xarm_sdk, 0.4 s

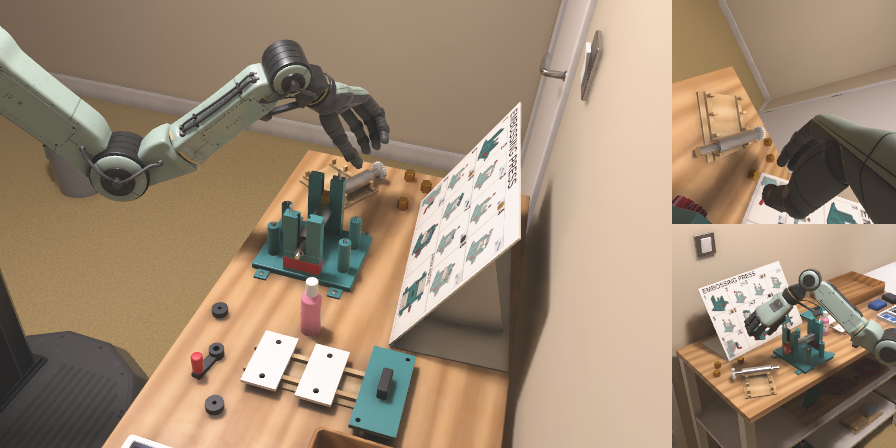R 697 348 152, 55 1 -84, 1 100 1, 36, tips 28 30 149, 27 82 150, 6 88 150, -16 89 145. Camera 938 -666 774, -22 76 -61, 95 31 5
arm.set_servo_cartesian([696.6, 347.7, 151.8, 179.2, 33.3, 179.2])
arm.set_gripper_position(263)
arm.move_thumb(28.0, 30.4, 148.7)
arm.move_index(26.7, 82.2, 150.0)
arm.move_middle(5.6, 88.2, 150.0)
arm.move_ring(-16.2, 88.7, 144.9)

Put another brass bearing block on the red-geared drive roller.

arm.set_servo_cartesian([754.9, 397.4, 92.9, 179.7, 34.9, 178.9])
arm.set_gripper_position(261)
arm.move_thumb(28.3, 31.0, 148.5)
arm.move_index(26.8, 82.2, 150.1)
arm.move_middle(6.4, 88.8, 150.0)
arm.move_ring(-16.2, 88.8, 144.9)
